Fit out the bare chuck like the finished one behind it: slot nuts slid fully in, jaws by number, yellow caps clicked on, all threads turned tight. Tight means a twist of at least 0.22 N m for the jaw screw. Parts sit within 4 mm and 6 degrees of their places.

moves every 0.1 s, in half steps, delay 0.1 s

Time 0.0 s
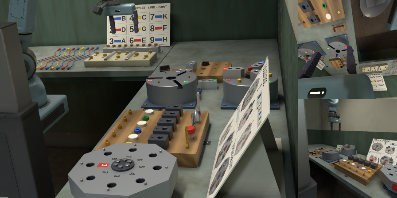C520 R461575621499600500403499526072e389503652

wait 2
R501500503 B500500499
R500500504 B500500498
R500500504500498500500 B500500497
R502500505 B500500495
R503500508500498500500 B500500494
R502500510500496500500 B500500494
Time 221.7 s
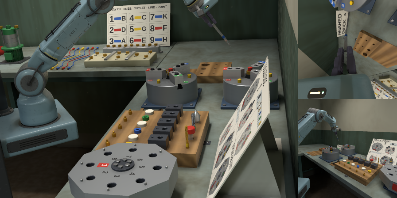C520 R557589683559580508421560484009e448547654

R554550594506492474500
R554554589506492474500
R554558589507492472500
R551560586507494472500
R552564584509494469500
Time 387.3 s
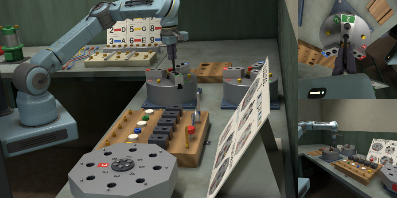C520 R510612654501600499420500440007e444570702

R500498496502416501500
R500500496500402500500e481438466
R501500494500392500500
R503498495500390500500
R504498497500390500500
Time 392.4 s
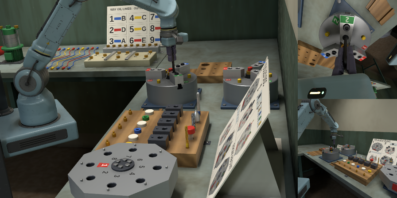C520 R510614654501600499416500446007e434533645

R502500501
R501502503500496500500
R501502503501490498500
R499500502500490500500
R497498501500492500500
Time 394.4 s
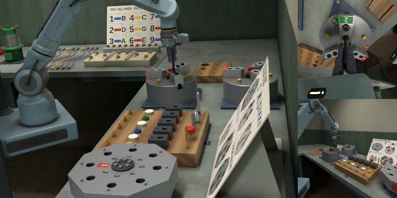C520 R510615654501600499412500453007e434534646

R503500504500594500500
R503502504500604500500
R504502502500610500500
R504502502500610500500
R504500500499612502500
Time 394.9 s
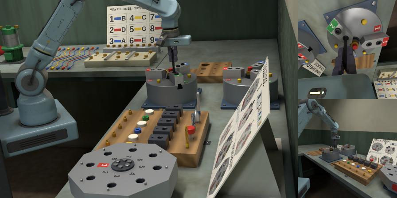C520 R511615655500600499407500537007e435535653

R504500500499614502500
R505502498499614502500
R504502497500610500500
R504502497500610500500e503510535
R502500496500610500500
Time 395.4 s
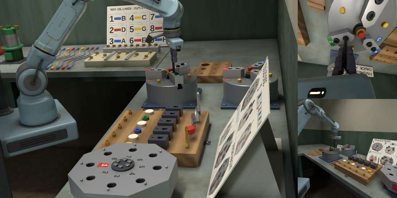C520 R513615655499600500488500599007e436537660

R502500496501610503500
R500500496502614501500
R499500497502612501500
R497500496502610501500
R497500496502610501500e503518539
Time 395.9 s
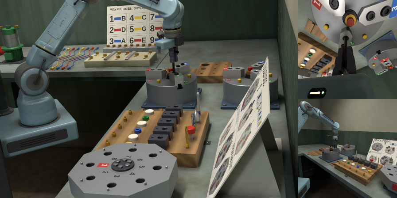C520 R513615653500600500587500550007e436540671

R496500498502610501500
R496502500502610501500
R496502500502608501500
R496502500502610501500
R495502502502610501500
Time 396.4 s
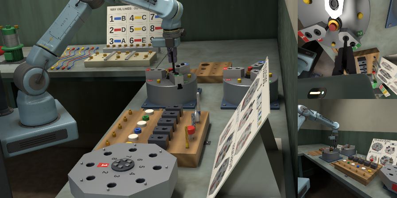C520 R512615652500600500591500458007e437545680

R495502502501610498500e506536550
R496502504501610498500
R497502505500610500500
R498502504500594500500
R498502504501574498500
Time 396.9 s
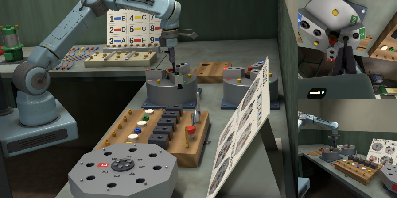C520 R511615653500600499500499400007e440557695

R498502504501560498500
R501502503501552498500
R501502503500544500500
R501502503500542500500
R501502503501534498500
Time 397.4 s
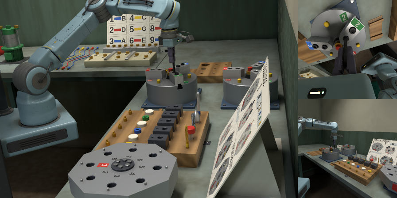C520 R510615654500600499449499414007e441564699

R500502500501528498500
R502502501500524500500
R502502501500522500500
R502502501500522500500
R500502500501522498500
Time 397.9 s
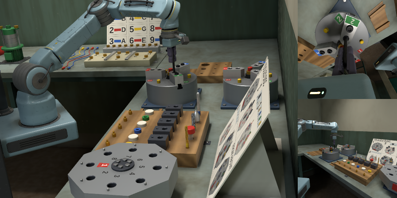C520 R510615654500600498430499428007e442567701

R500502500501522498500
R502502501500522500500
R502502501500522500500e508520506
R500502500500520500500e509528509
R500502500500514500500
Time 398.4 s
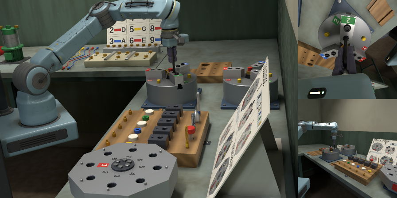C520 R510615654500600499416500446007e444572703

hold
R500500500500498500500
hold
R500500500500498500500
hold
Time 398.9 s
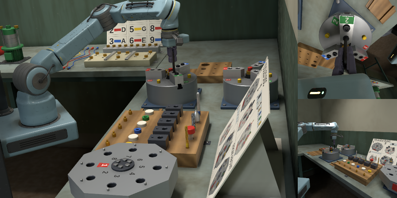C520 R510615654500600499415499448007e444573703

hold
R500500500500512500500e507516504
R500500500500524500500e511532510
R499500502500518500500
hold
hold
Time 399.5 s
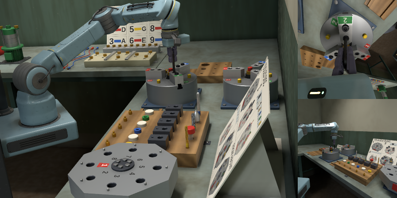C520 R511615654500600499410500456007e446576704

R500500500500492500500
R498498499500482500500
R498490499500486500500
R500482500500492500500
R501476498500478500500
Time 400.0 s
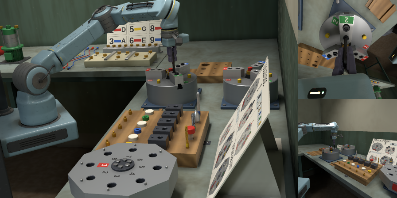C520 R510614654501600499414500449007e445575703

R500474496500454500500
R499472493500428500500
R503472490500406500500
R504482488501396498500
R504492488501392498500
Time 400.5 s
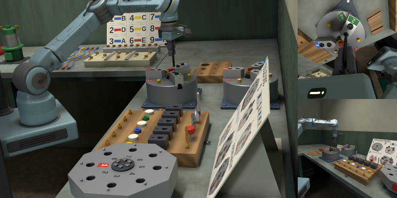C520 R511607653501600499452500412007e441562697

R505496489500390500500e487454460
R507498490498390499500e492462458
R507500490498388499500
R506498487500388500500
R508498488500388500500
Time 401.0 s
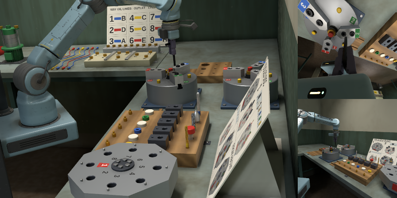C520 R512606650501600500560500420007e438547683

R507500490500388500500
R505500494500390500500
R507498495500390500500
R506498496500390500500
R504500497498388499500
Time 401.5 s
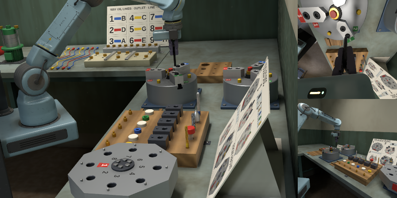C520 R514606648500600501600500503007e437541672

R503500499498390499500e499488470
R500498500500390500500
R500500500500390500500
R499500502500390500500
R498500504498390499500
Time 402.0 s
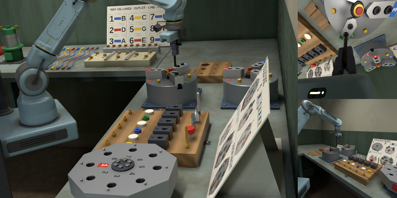C520 R515606647499600501546500589007e436538662

R496500503498390499500
R495498502500388500500
R495498502500390500500
R495500502500390500500
R496500500500390500500
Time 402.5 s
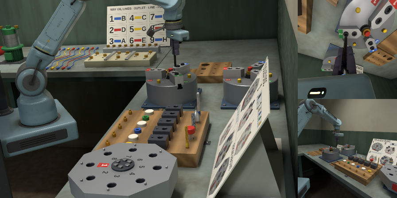C520 R514606648499600499445500584007e435535654

R496500498500388500500
R495500497500390500500e492494480
R495500497500390500500
R497498496501394498500
R498498495501394498500
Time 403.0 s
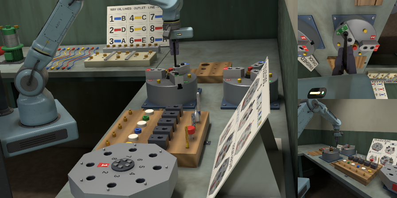C520 R512606648500600499400499495007e434533648

R498500495500398500500
R500500496500416500500
R501500498500438500500
R500500500500466500500
R500500500
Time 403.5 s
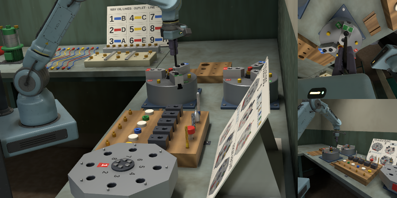C520 R512606647501600500437500422007e433533641

R500500500500498500500
hold
hold
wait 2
R500510500500508500500
R498522499500512500500
